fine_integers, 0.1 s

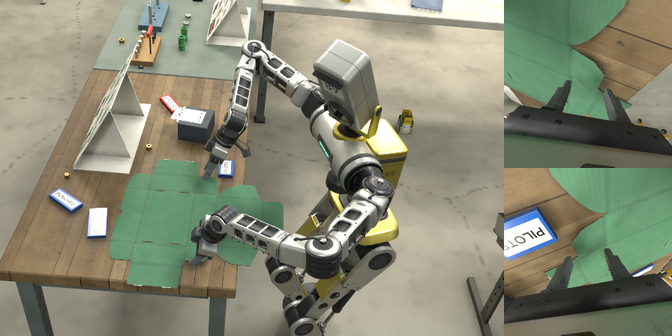R 422 -202 908, 44 10 -89, 29 92 25, 59. L 527 129 907, 30 -34 -89, 29 92 -25, 60. Base. Camera 759 1251 2199, -25 -72 -65, -96 26 7
42205,-20192,90846,4822,26564,2534,5896,52670,12866,90746,3496,27298,-4343,6000,0,0,0

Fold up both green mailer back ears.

42517,-20017,89652,5047,24955,2859,5897,52945,12668,89552,2800,25868,-5169,6000,1,0,0
